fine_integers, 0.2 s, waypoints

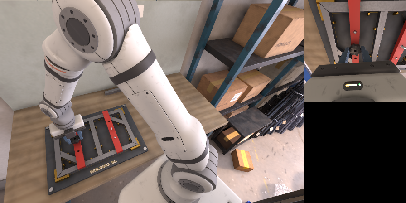R 469 224 59, -1 0 -100, -15 -99 0, 37. Base. Camera 57 222 671, 46 -51 -73, -65 -76 12
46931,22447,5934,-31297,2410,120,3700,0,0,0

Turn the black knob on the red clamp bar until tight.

47030,22420,5922,-29692,10408,-21,2760,-13,0,0
